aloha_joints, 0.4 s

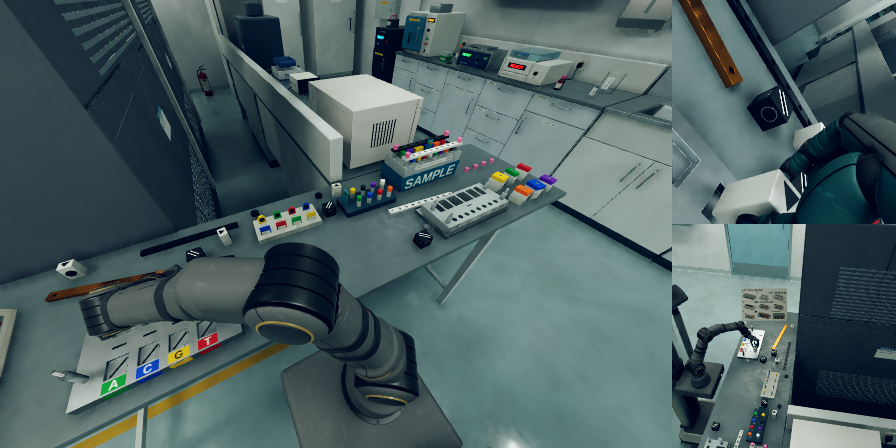R joints -55 23 2 94 -51 63 81, 412 316 75, 7 -24 -97, 99 -6 9, 10, tips 7 23 103, 13 55 106, 5 38 53. Torso joints 489. Base. Camera 11 123 583, 62 -32 -72, -45 -89 0
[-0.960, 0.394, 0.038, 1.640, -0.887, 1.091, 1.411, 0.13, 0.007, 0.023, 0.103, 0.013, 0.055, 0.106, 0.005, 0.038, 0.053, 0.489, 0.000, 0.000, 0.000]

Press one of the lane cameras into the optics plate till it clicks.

[-0.967, 0.407, 0.033, 1.635, -0.889, 1.100, 1.455, 0.00, 0.015, 0.054, 0.091, 0.019, 0.023, 0.090, 0.005, 0.038, 0.053, 0.489, 0.000, 0.000, 0.000]
